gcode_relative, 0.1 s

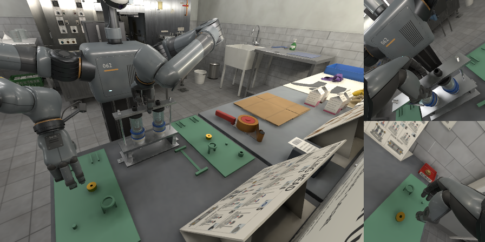R 468 -275 129, 1 0 -100, 100 0 1, 42, tips 17 18 124, 26 76 125, 6 76 125, -13 40 67. L 355 2 222, -1 2 -100, 100 -1 -1, 30, tips 17 -23 123, 26 -70 125, 6 -70 125, -14 -43 57. Base. Camera 891 -209 527, -68 49 -55, 56 83 4

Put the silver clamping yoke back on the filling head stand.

T1 G91 G1 X0.0 Y0.0 Z0.0 A0.0 B0.0 C0.0 S41.5
T2 G91 G1 X0.6 Y-0.2 Z-0.4 A0.0 B0.0 C0.0 S15.6
